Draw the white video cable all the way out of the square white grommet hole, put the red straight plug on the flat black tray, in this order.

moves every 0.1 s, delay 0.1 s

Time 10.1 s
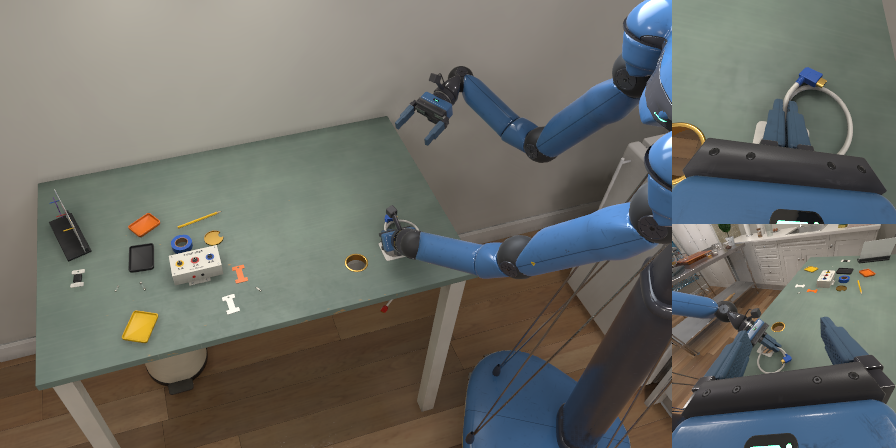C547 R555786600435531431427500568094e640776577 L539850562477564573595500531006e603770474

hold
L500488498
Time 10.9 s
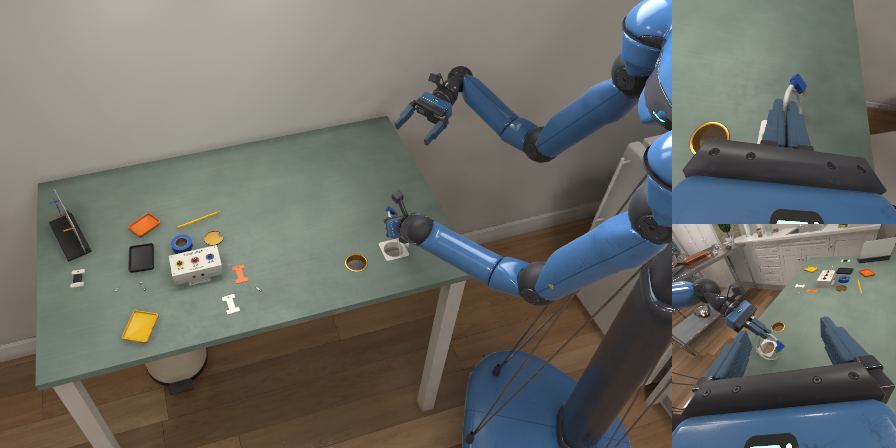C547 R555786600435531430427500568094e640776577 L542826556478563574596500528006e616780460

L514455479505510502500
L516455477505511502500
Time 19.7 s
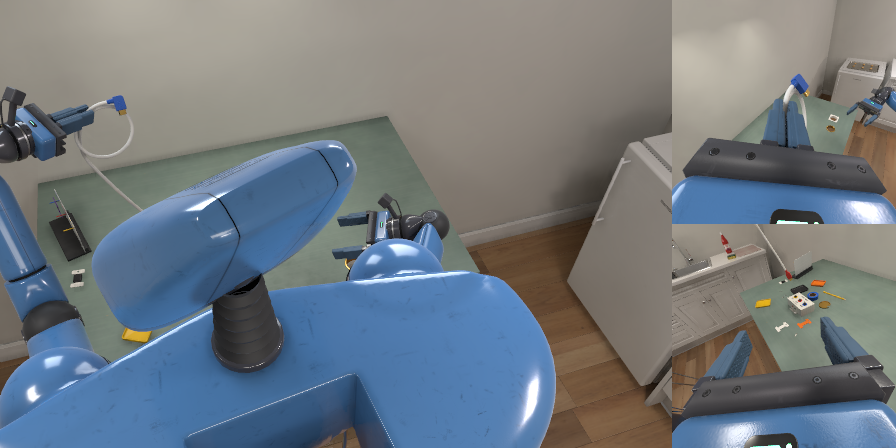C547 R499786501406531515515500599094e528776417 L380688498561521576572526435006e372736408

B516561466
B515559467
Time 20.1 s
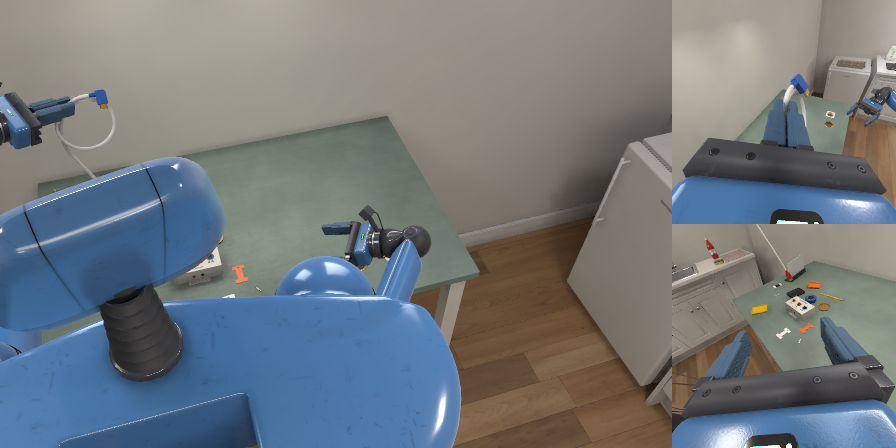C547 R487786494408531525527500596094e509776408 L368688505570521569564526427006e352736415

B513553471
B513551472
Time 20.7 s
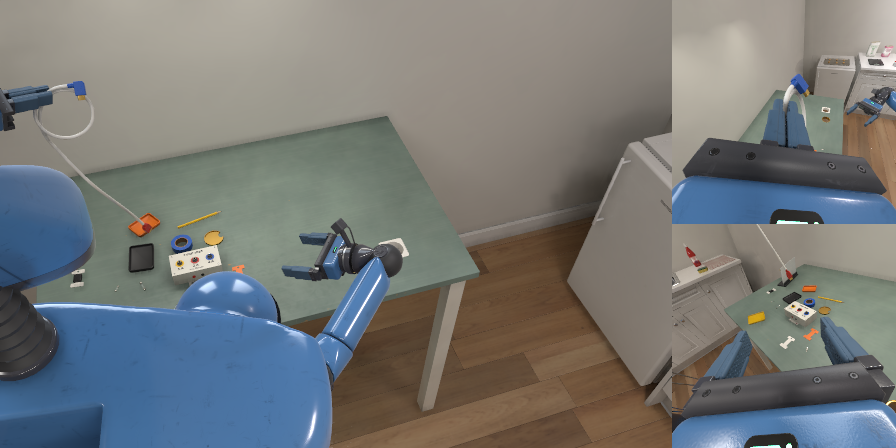C547 R474786489412531535537500593094e484776400 L357689513577521560555526421006e329736427

B509537479
B509534481
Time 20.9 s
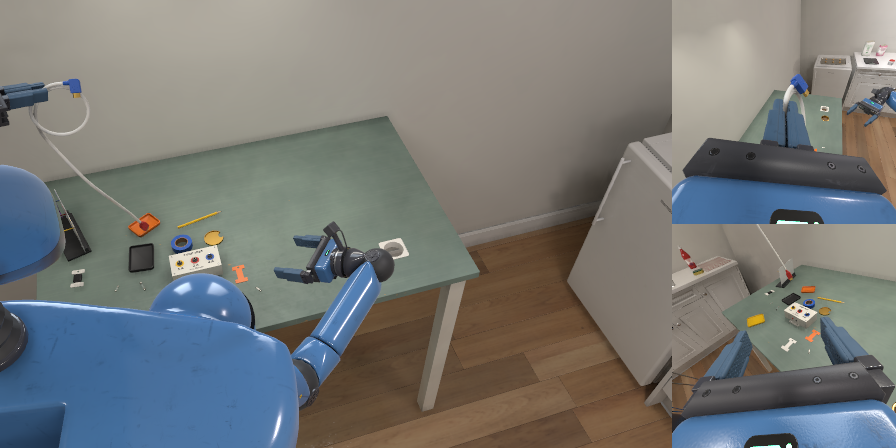C547 R469786487413531539541500591094e477776399 L354688516579521557552526419006e324736430

B508531484
B506527485
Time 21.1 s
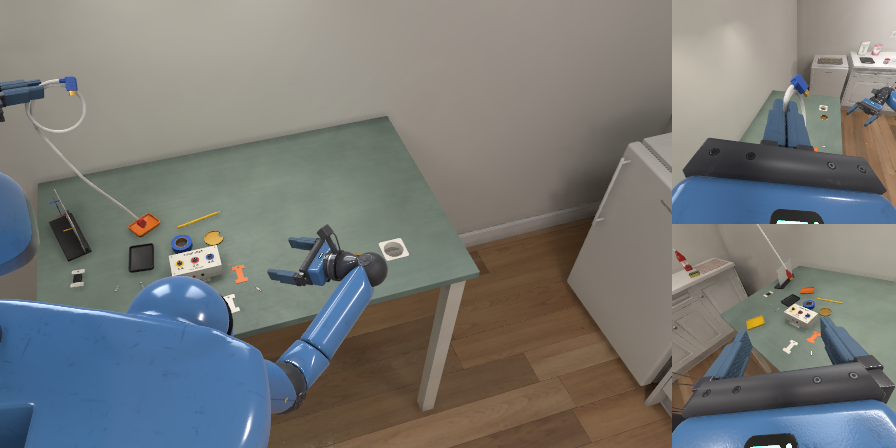C547 R467786486414531541543500590094e472776398 L352688518580521556550526418006e319736433

B505524486
B505521489
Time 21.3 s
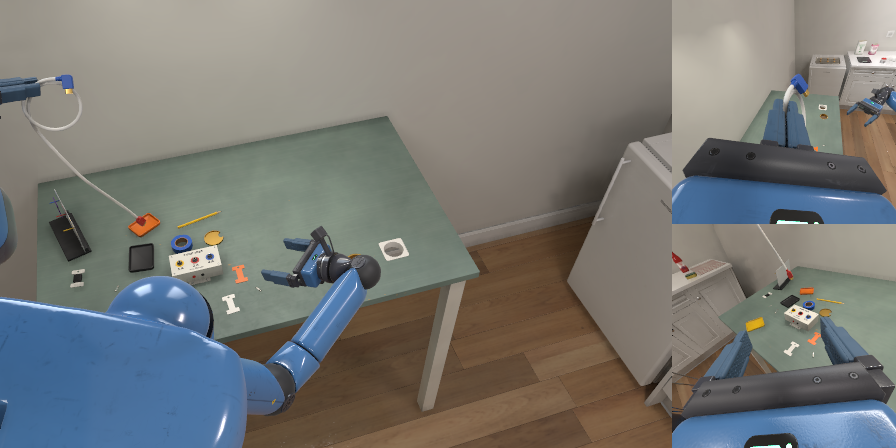C547 R464786486415531543545500589094e467776397 L350689520582521553548526416006e316736436

B505518491
R501500499 B504514492
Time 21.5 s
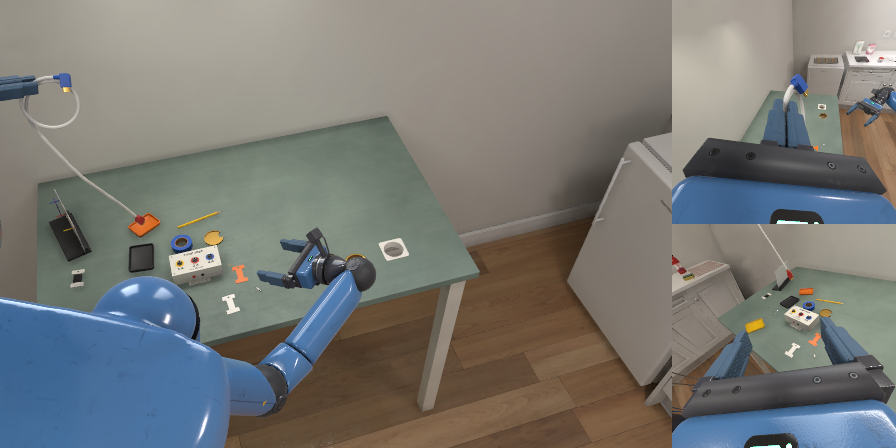C547 R462786485416531544546500589094e464776397 L349688521583521552547526416006e313736438

B502511494
B501508496
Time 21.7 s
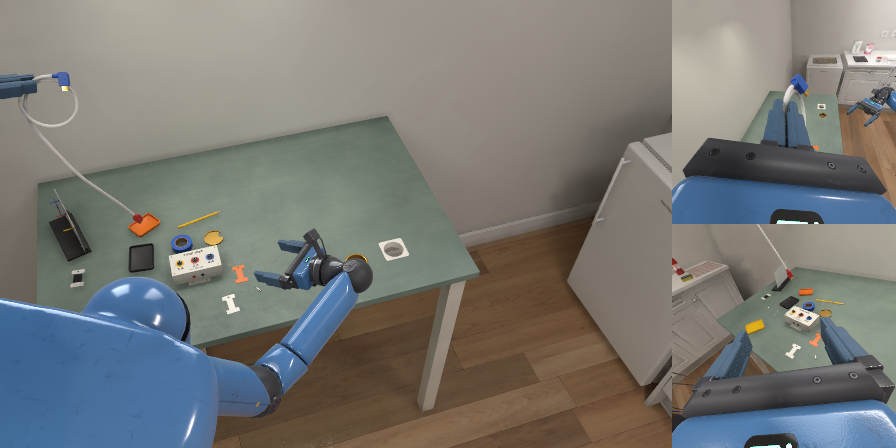C547 R461786485416531545547500588094e462776396 L348689522583521552546526415006e311736439

hold
hold
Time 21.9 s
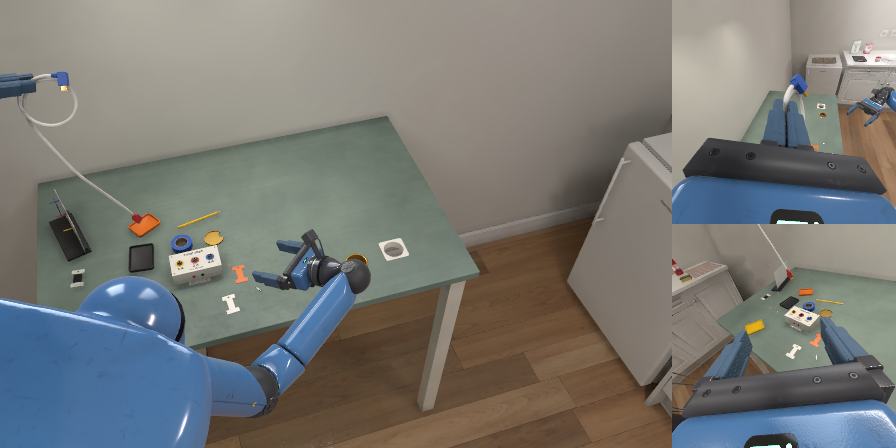C547 R461786485416531545547500588094e461776396 L348689522583521552546526415006e310736439

hold
hold
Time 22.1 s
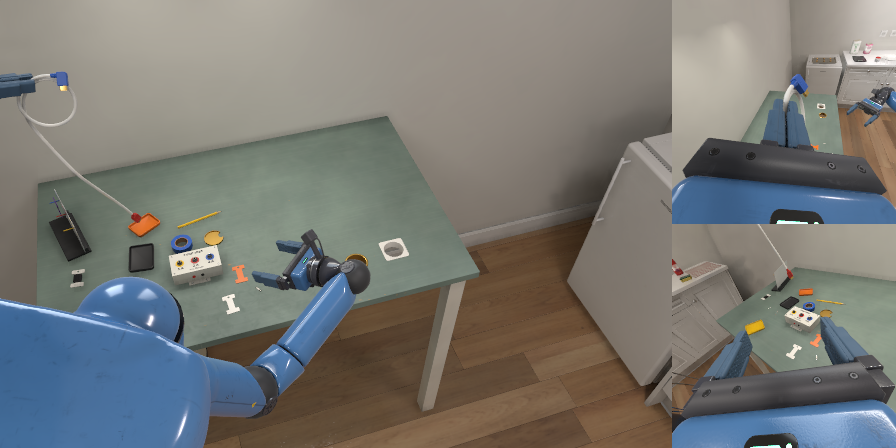C547 R461786485416531545547500588094e461776396 L348688522583521552546526415006e310736439

hold
hold
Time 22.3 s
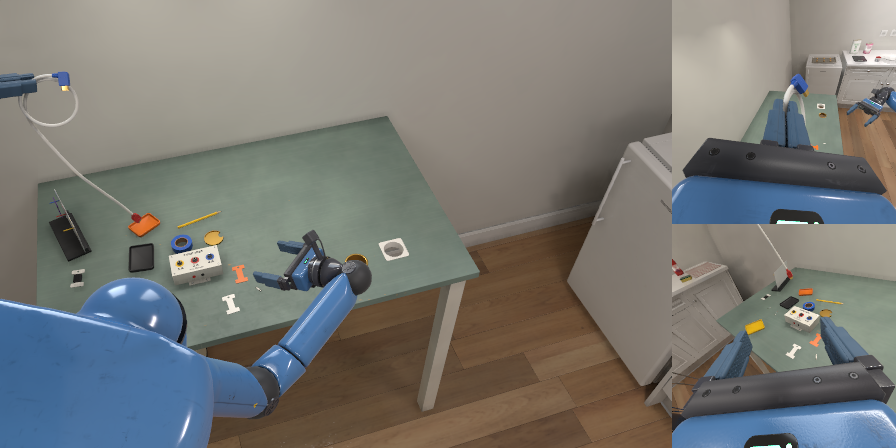C547 R461786485416531545547500588094e461776396 L349688522583521552546526415006e311736439

hold
hold
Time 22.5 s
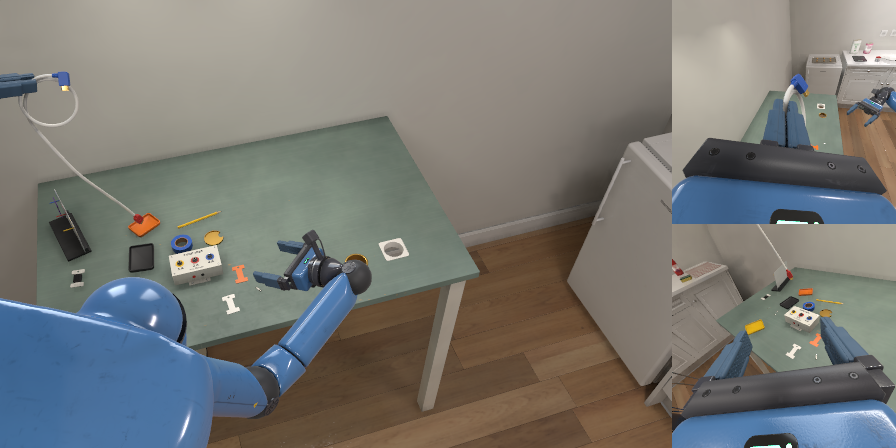C547 R461786485416531545547500588094e461776396 L348688522583521552546526415006e311736439

hold
hold
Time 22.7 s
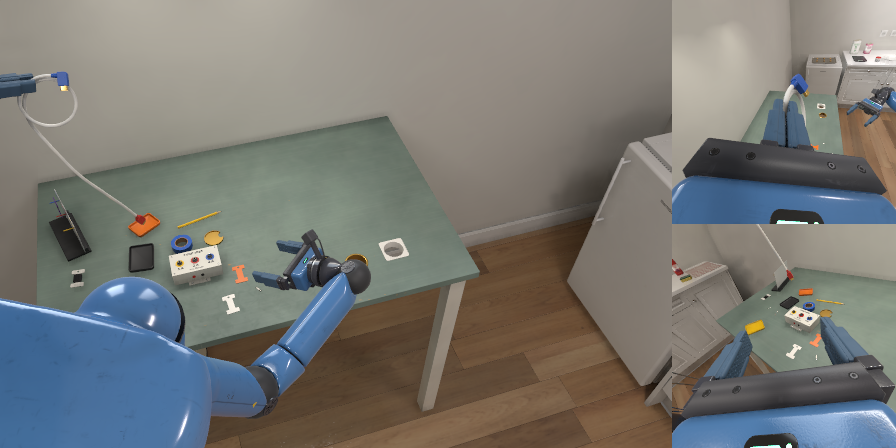C547 R461786485416531545547500588094e461776396 L348688522583521552546526415006e310736439

hold
hold
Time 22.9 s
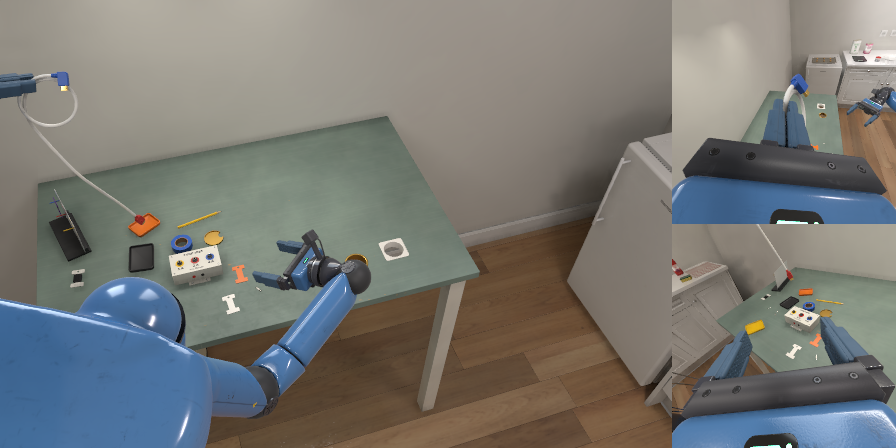C547 R461786485416531545547500588094e461776396 L348688522583521552546526415006e310736439

hold
hold
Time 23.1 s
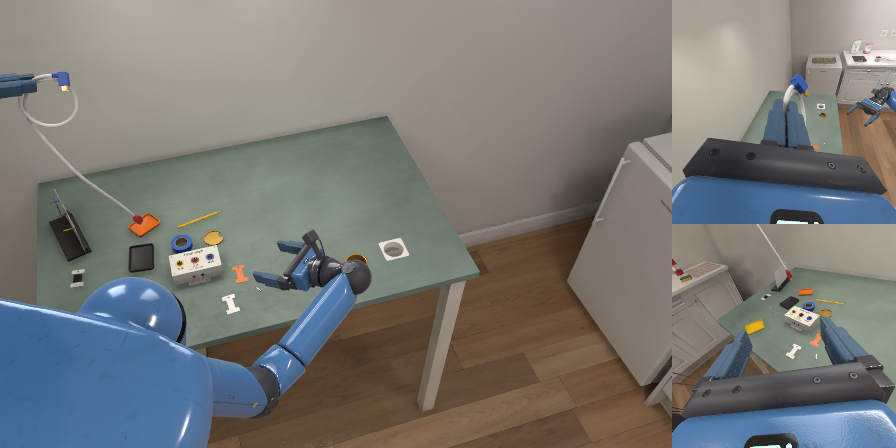C547 R461786485416531545547500588094e461776396 L348688522583521552546526415006e311736439

hold
hold
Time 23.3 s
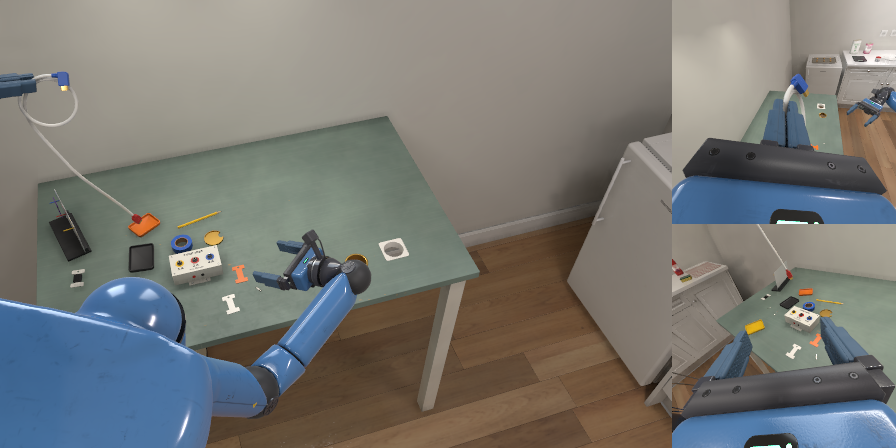C547 R461786485416531545547500588094e461776396 L348688522583521552546526415006e310736439

hold
hold
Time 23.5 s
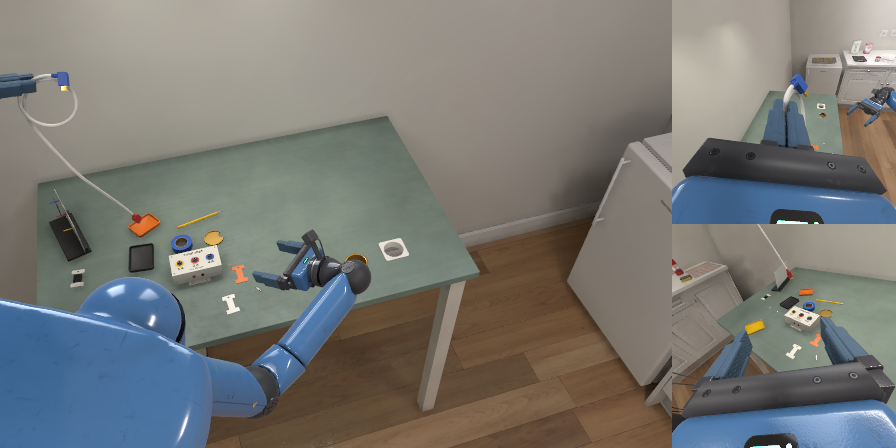C547 R461786485416531545547500588094e461776396 L348688522583521552546526415006e310736439

hold
hold
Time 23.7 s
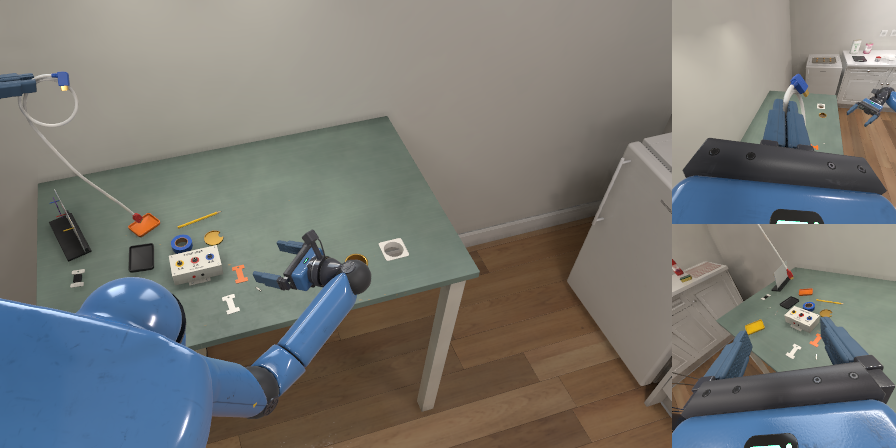C547 R461786485416531545547500588094e461776396 L348688522583521552546526415006e311736439

hold
hold
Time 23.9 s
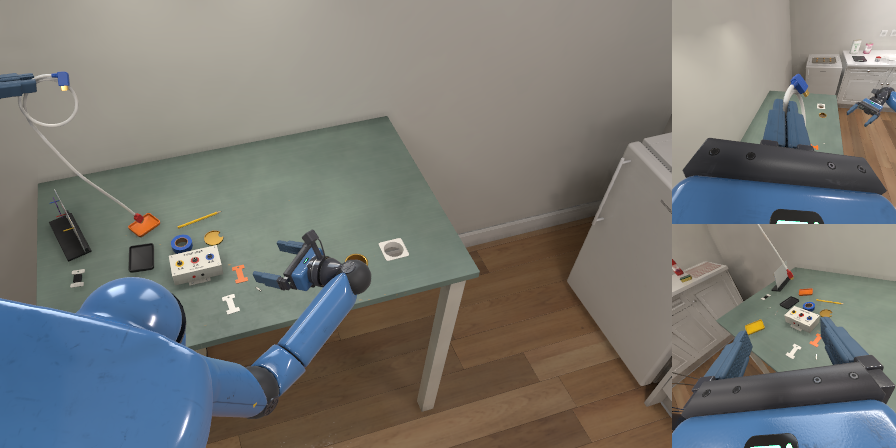C547 R461786485416531545547500588094e461776396 L348688522583521552546526415006e311736439

hold
hold
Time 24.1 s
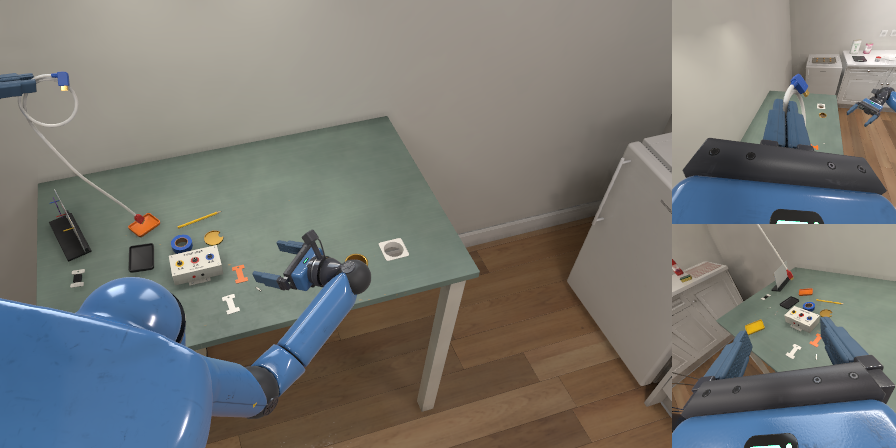C547 R461786485416531545547500588094e461776396 L348688522583521552546526415006e310736439

hold
hold
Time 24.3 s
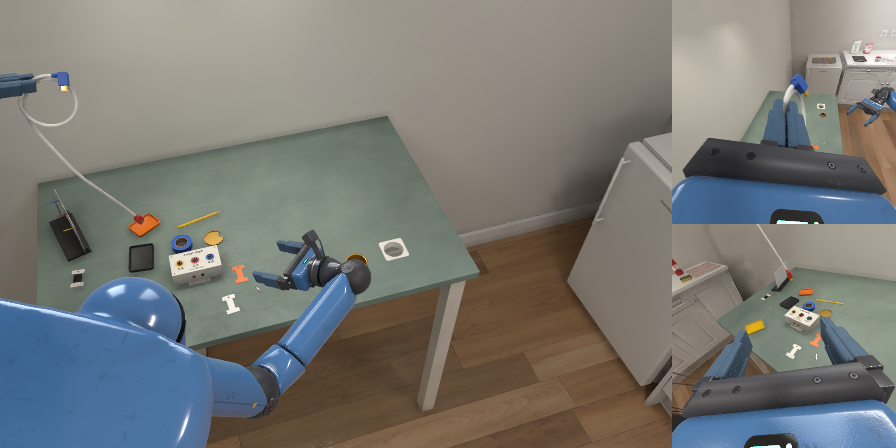C547 R461786485416531545547500588094e461776396 L348688522583521552546526415006e310736439

hold
hold
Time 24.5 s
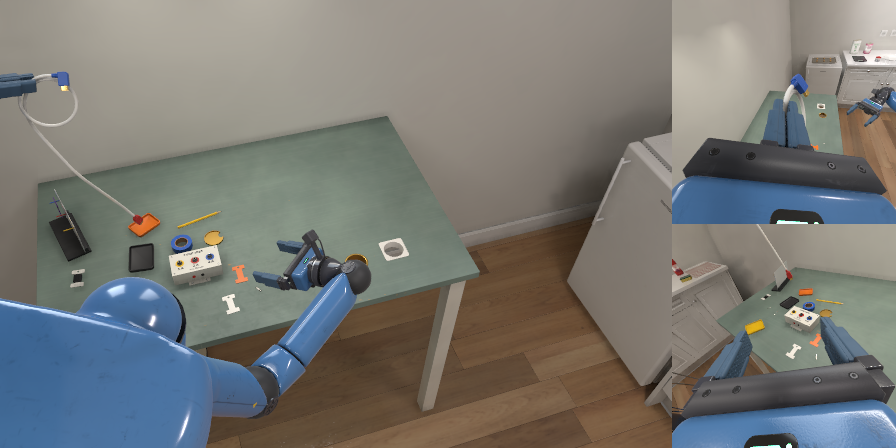C547 R461786485416531545547500588094e461776396 L348688522583521552546526415006e311736439

hold
hold
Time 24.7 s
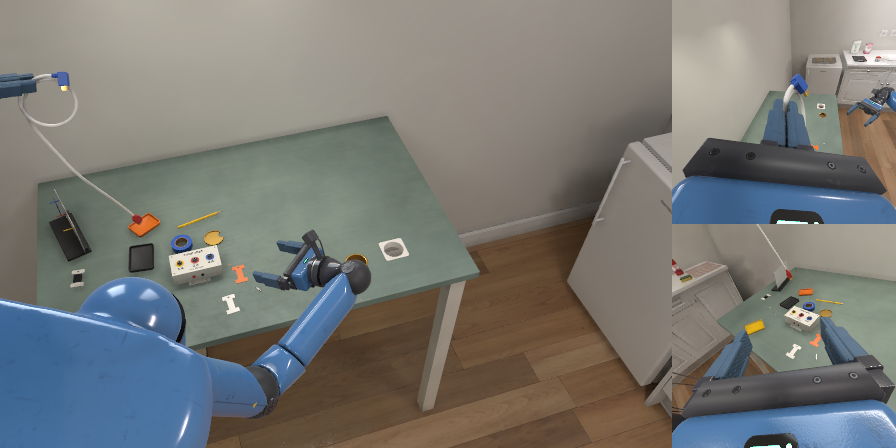C547 R461786485416531545547500588094e461776396 L348688522583521552546526415006e310736439

hold
hold
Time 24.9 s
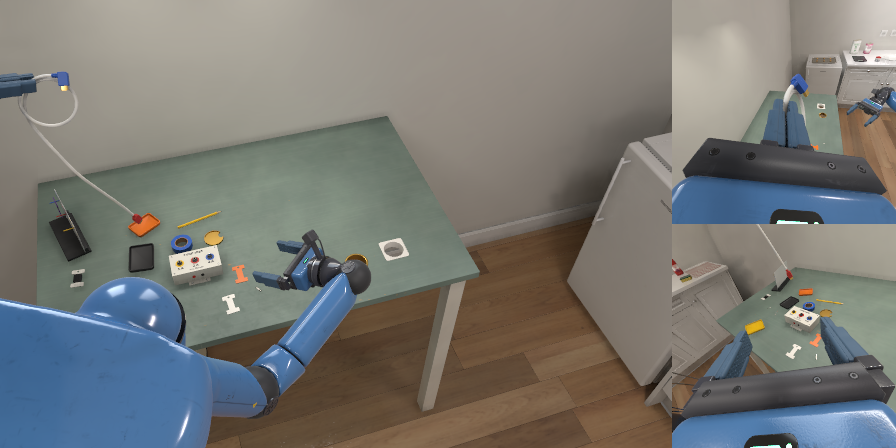C547 R461786485416531545547500588094e461776396 L348688522583521552546526415006e310736439

hold
hold
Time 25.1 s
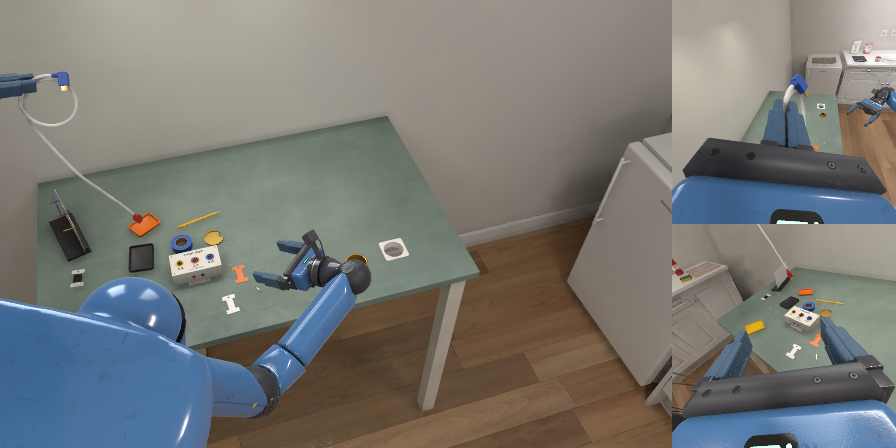C547 R461786485416531545547500588094e461776396 L348688522583521552546526415006e311736439

hold
hold
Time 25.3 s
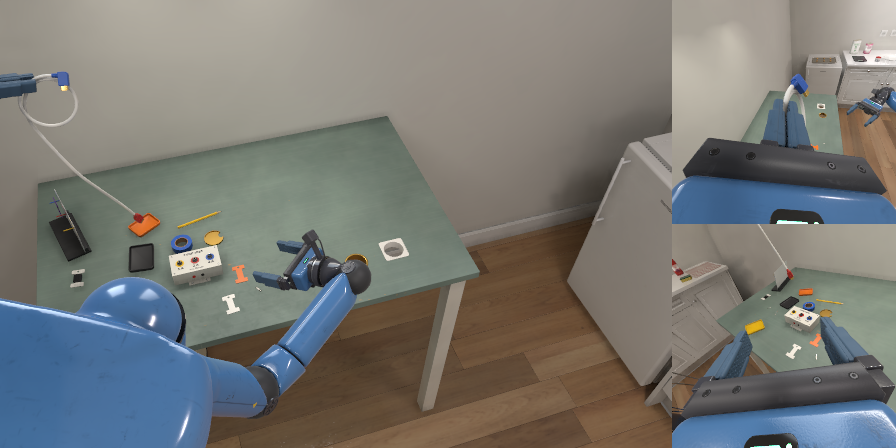C547 R461786485416531545547500588094e461776396 L348688522583521552546526415006e310736439

hold
hold
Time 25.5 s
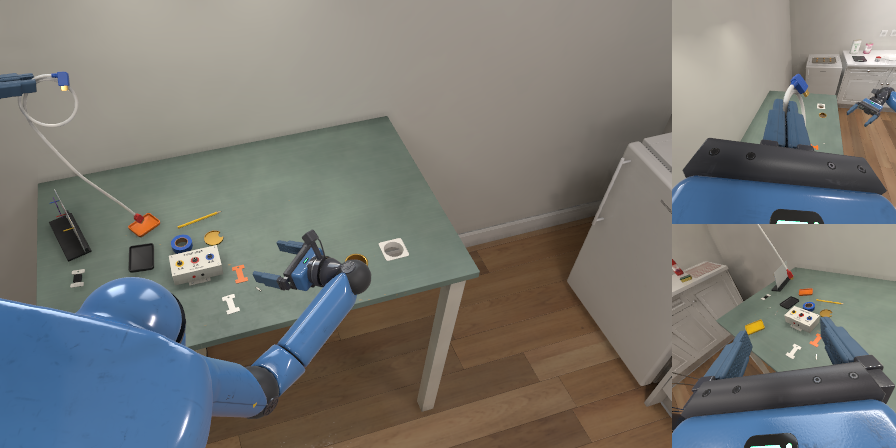C547 R461786485416531545547500588094e461776396 L348688522583521552546526415006e310736439

hold
hold
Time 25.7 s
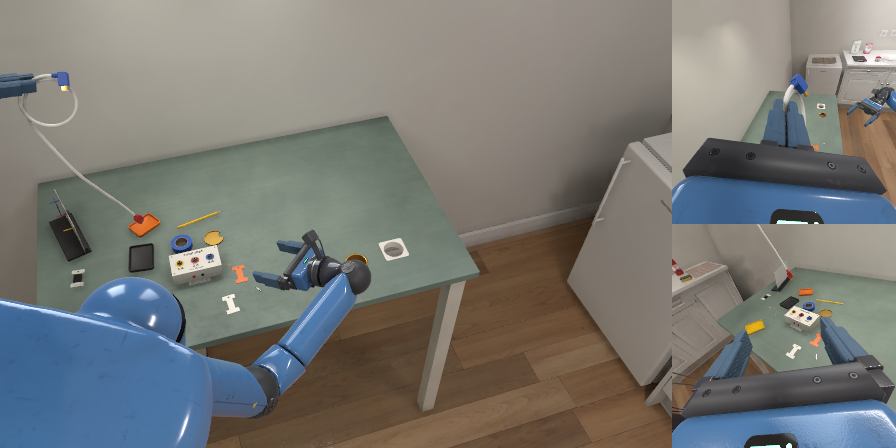C547 R461786485416531545547500588094e461776396 L348688522583521552546526415006e310736439

hold
hold
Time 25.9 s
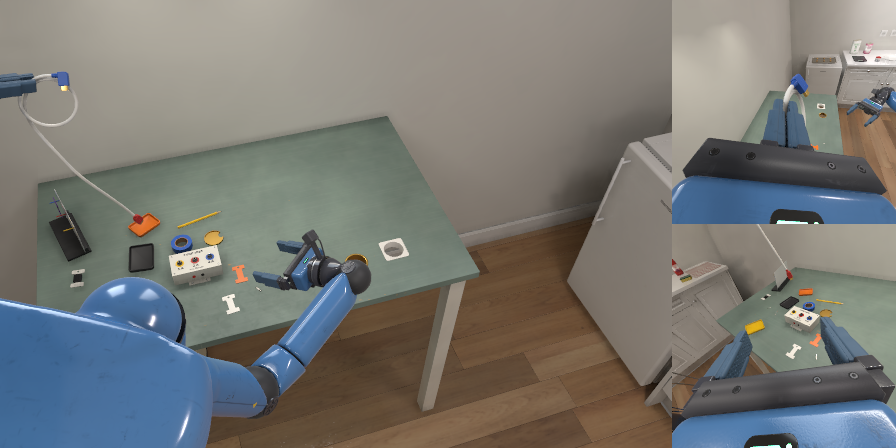C547 R461786485416531545547500588094e461776396 L348688522583521552546526415006e310736439

hold
L498514499
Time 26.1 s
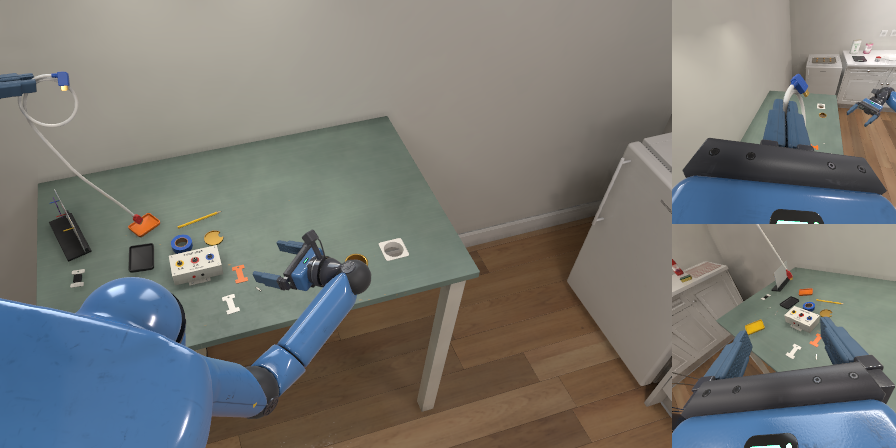C547 R461786485416531545547500588094e461776396 L348688522583521552546526415006e310736439

L496529498
L495536497
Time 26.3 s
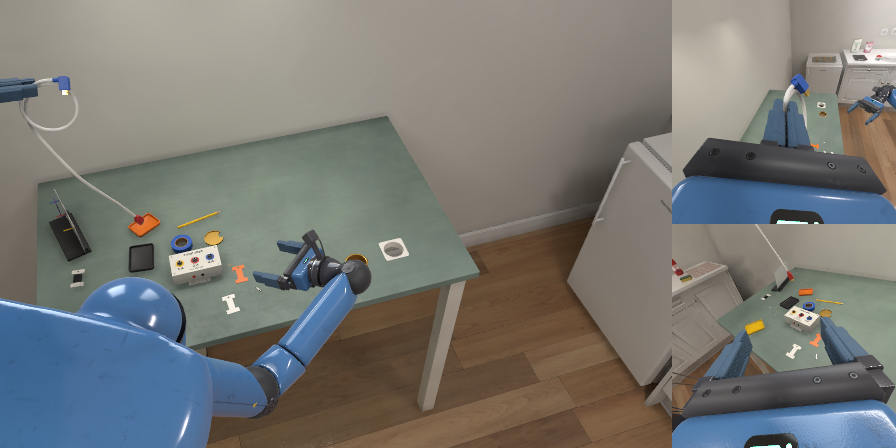C547 R461786485416531545547500588094e461776396 L347697521583521552546526415006e310740437

L494538497
L494538497
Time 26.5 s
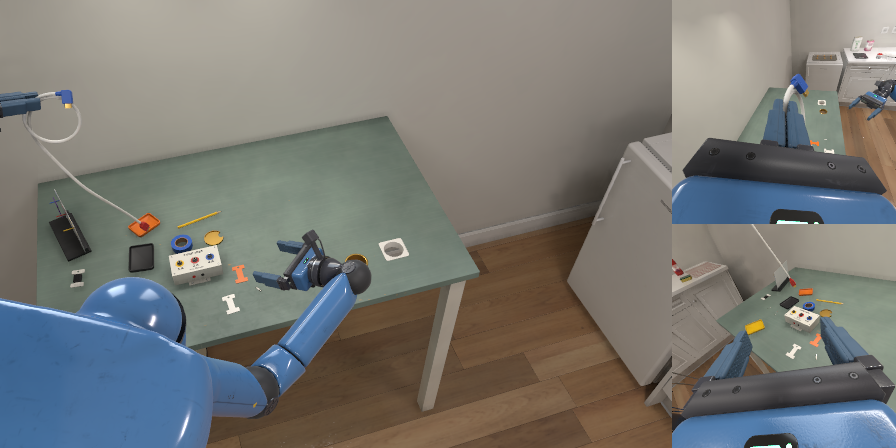C547 R461786485416531545547500588094e461776396 L346706521583521552546526415006e310746433

L495535498
L497529498
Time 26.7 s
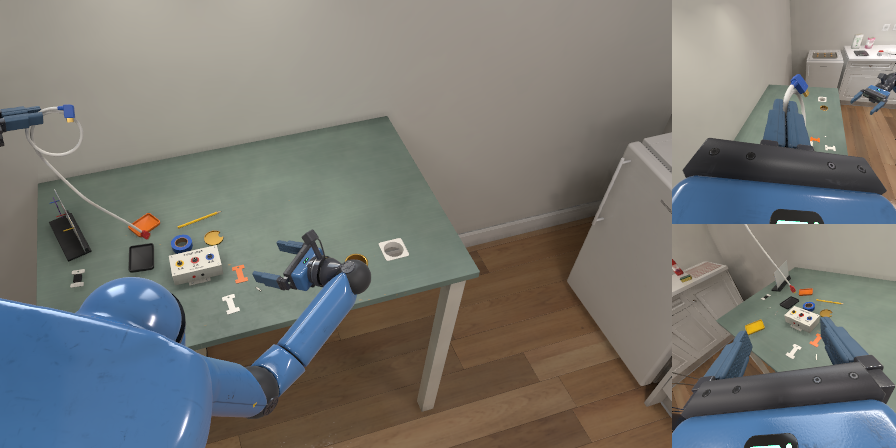C547 R461786485416531545547500588094e461776396 L345713521583521552546526415006e311750430

L498524498
L498521497
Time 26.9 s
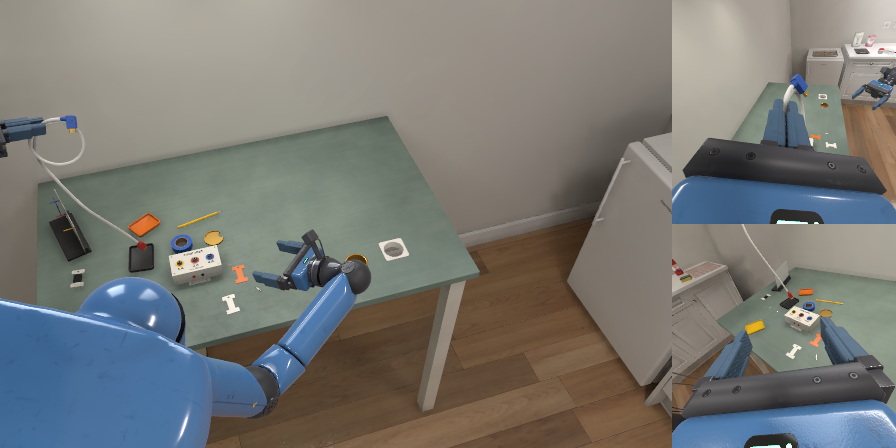C547 R461786485416531545547500588094e461776396 L344717520583521552546526415006e311753428

L500520495499500501500
L503521485497500502500
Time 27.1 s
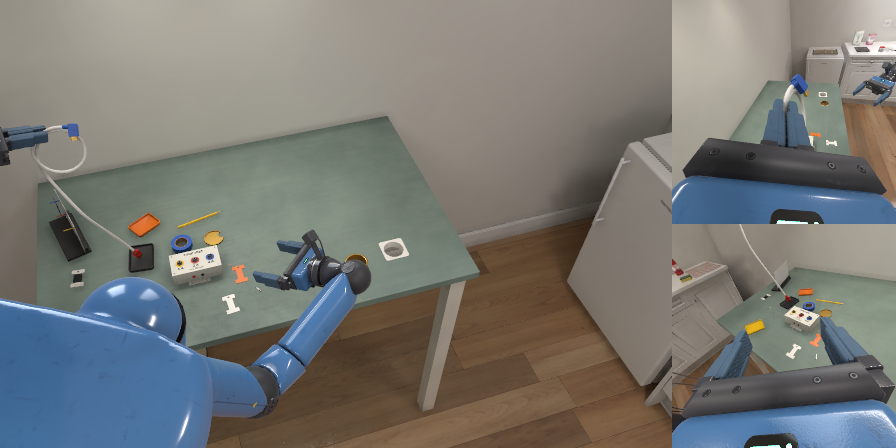C547 R461786485416531545547500588094e461776396 L344722519583522552546526415006e311756426

L507525475495499502500
L509529467494499503500
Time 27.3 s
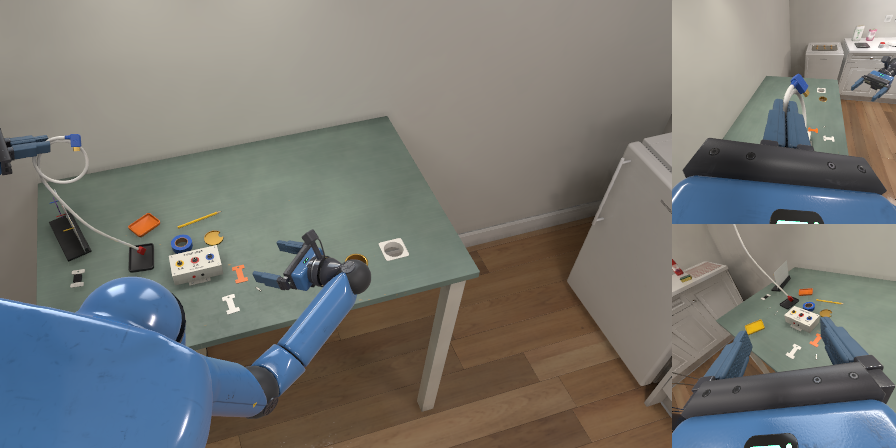C547 R461786485416531545547500588094e461776396 L346728514582525552547523415006e313761421

L509532462494499504500
L505534461494499504500
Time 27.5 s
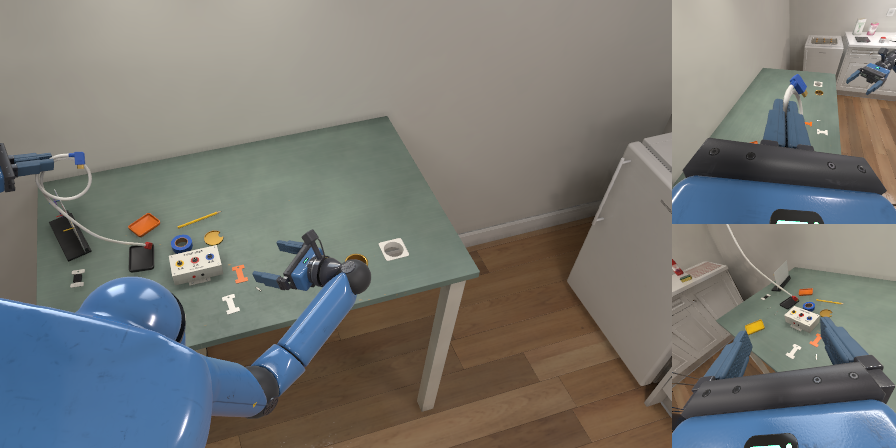C547 R461786485416531545547500588094e461776396 L348737504580531551547520414006e315767414

L500536462494500503500
L495537465495500503500
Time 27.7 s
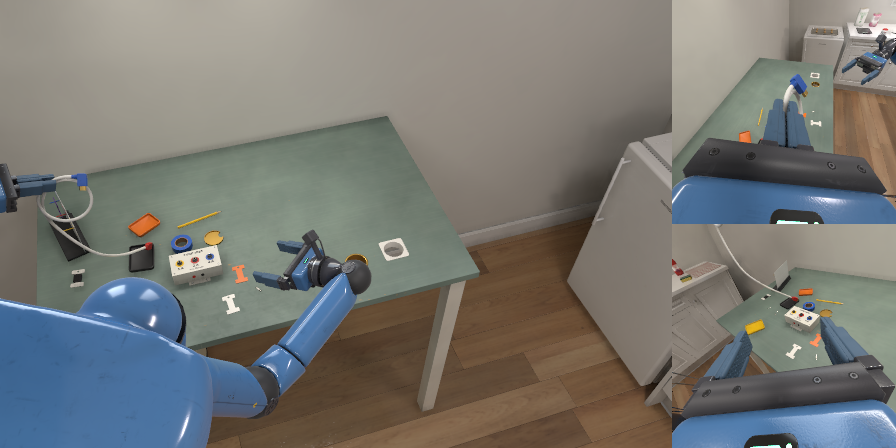C547 R461786485416531545547500588094e461776396 L348743497579534550547518414006e316772407

L493539467496500503500
L492541468496499502500
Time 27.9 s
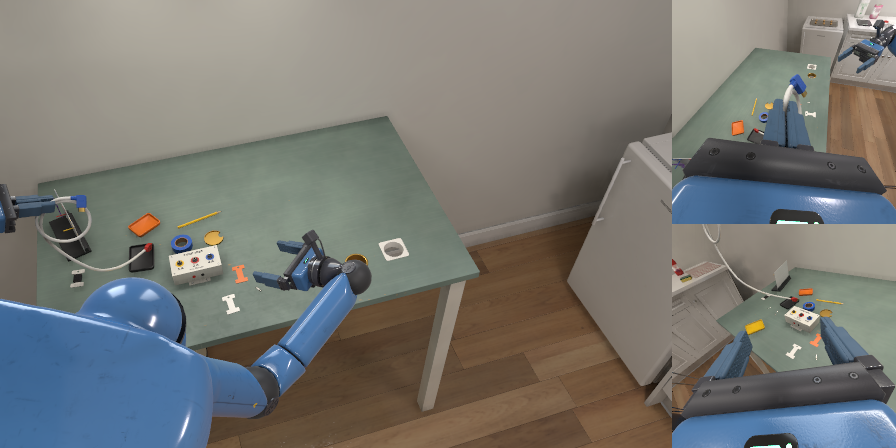C547 R461786485416531545547500588094e461776396 L346752490578538550547517413006e317777398

L492542470495499502500
L492543472495500503500
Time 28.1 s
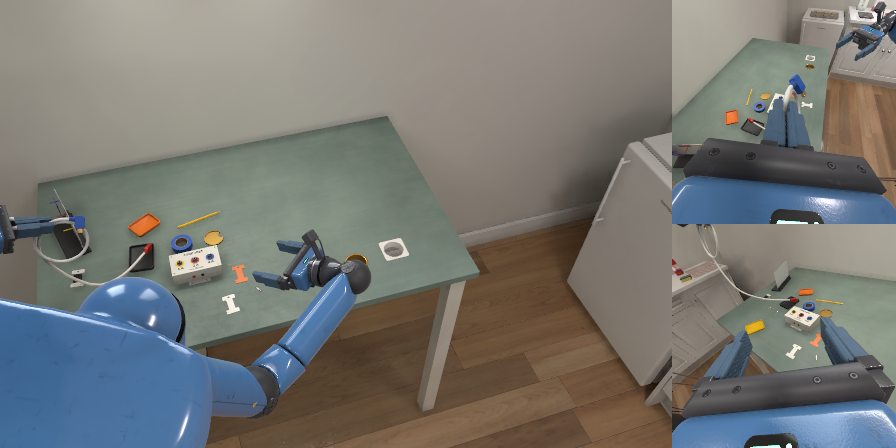C547 R461786485416531545547500588094e461776396 L344764482577541549548514413006e318781390

L492544474496500503500
L492545476496499502500
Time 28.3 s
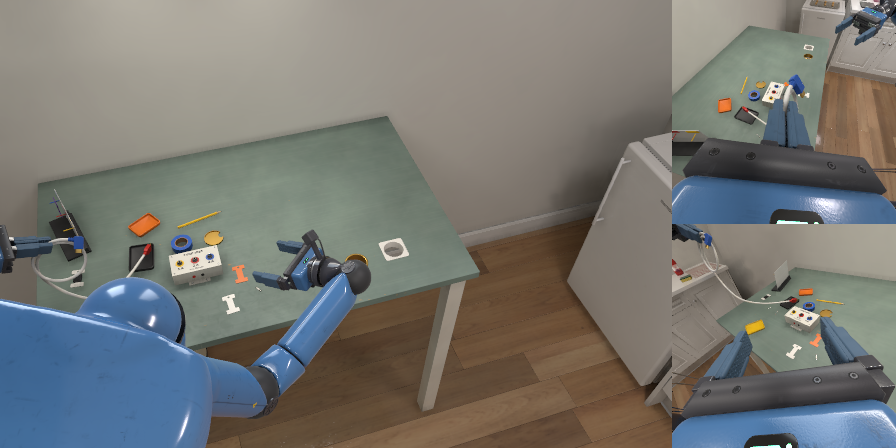C547 R461786485416531545547500588094e461776396 L342774476576544548548512413006e320783382

L491546478495498502500
L491547481494498503500
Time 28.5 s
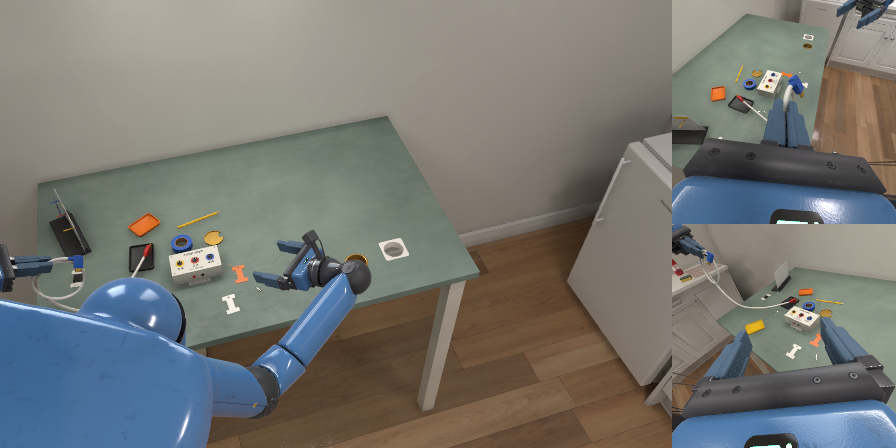C547 R461786485416531545547500588094e461776396 L341781472575546547549510413006e322785375

L490548485494498503500
L489549489493497502500
